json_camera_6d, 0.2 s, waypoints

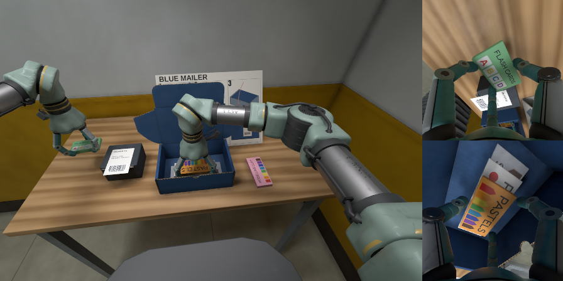R -54 100 636, 0 74 67, 12 67 -74, 95, tips 0 -56 147, 48 28 146, -48 28 146. L -433 22 622, 0 75 67, -27 -64 72, 65, tips 0 48 147, 31 -19 145, -32 -19 146. Base. Camera 1322, 0 -74 -67
{"right": {"position": [-0.054, 0.100, 0.636], "rotation": [0.992, -0.083, 0.093, 0.125, 0.666, -0.736], "gripper": 0.095, "thumb": [0.000, -0.056, 0.147], "index": [0.048, 0.028, 0.146], "middle": [-0.048, 0.028, 0.146]}, "left": {"position": [-0.433, 0.022, 0.622], "rotation": [-0.962, 0.183, -0.204, -0.274, -0.641, 0.717], "gripper": 0.065, "thumb": [0.000, 0.048, 0.147], "index": [0.031, -0.019, 0.145], "middle": [-0.032, -0.019, 0.146]}, "base": [0.000, 0.000, 0.000]}

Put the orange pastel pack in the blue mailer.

{"right": {"position": [-0.053, 0.074, 0.611], "rotation": [0.992, -0.087, 0.095, 0.129, 0.665, -0.736], "gripper": 0.095, "thumb": [0.000, -0.056, 0.147], "index": [0.048, 0.028, 0.146], "middle": [-0.049, 0.028, 0.146]}, "left": {"position": [-0.400, 0.029, 0.612], "rotation": [-0.965, 0.175, -0.195, -0.262, -0.642, 0.720], "gripper": 0.050, "thumb": [0.000, 0.035, 0.145], "index": [0.032, -0.011, 0.145], "middle": [-0.031, -0.011, 0.145]}, "base": [0.000, 0.000, 0.000]}
